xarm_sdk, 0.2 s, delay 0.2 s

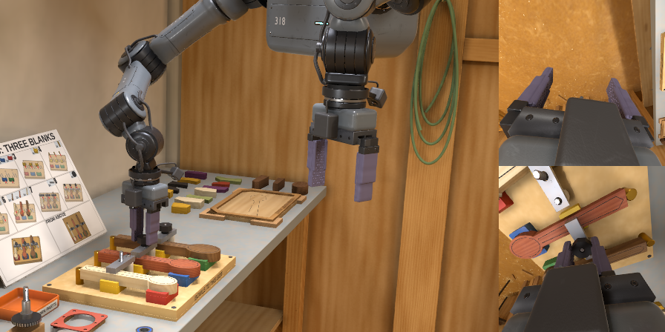R 353 -183 956, 0 0 -100, 33 -94 0, 32. L 317 378 1194, 0 0 -100, 0 -100 0, 94. Base. Camera 1069 1159 1456, -58 -78 -22, -81 59 4
right.set_servo_cartesian([353.4, -183.1, 956.0, -179.9, 0.0, 19.4])
right.set_gripper_position(291)
left.set_servo_cartesian([317.1, 378.0, 1194.0, -180.0, 0.0, 0.0])
left.set_gripper_position(850)
base.move(0.0, 0.0, 0.0)

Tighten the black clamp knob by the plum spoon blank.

right.set_servo_cartesian([353.2, -182.9, 956.1, -179.8, 0.0, -7.3])
right.set_gripper_position(427)
left.set_servo_cartesian([317.1, 378.0, 1193.9, -180.0, 0.0, 0.0])
base.move(-0.1, 0.0, 0.0)
